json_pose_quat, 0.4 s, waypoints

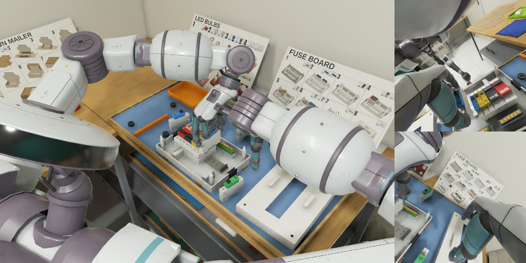R 623 -238 161, 0 0 -100, 94 -33 0, 60, tips 21 3 153, 21 113 155, 9 54 93. L 652 -39 141, 0 -1 -100, 94 -33 0, 50, tips 21 -10 153, 22 -106 155, 9 -55 79. Camera -44 -398 824, 66 38 -65, 46 -89 -6
{"right": {"position": [0.623, -0.238, 0.161], "rotation": [0.001, 0.816, 0.577, -0.002], "gripper": 0.060, "thumb": [0.021, 0.003, 0.153], "index": [0.021, 0.113, 0.155], "middle": [0.009, 0.054, 0.093]}, "left": {"position": [0.652, -0.039, 0.141], "rotation": [0.003, 0.815, 0.579, -0.005], "gripper": 0.050, "thumb": [0.021, -0.010, 0.153], "index": [0.022, -0.106, 0.155], "middle": [0.009, -0.055, 0.079]}}

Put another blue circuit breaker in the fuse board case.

{"right": {"position": [0.624, -0.238, 0.161], "thumb": [0.021, 0.002, 0.153], "index": [0.021, 0.112, 0.155], "middle": [0.009, 0.055, 0.092]}, "left": {"position": [0.652, -0.039, 0.103], "rotation": [0.003, 0.815, 0.580, -0.005], "gripper": 0.035, "thumb": [0.023, -0.034, 0.151], "index": [0.023, -0.081, 0.153]}}
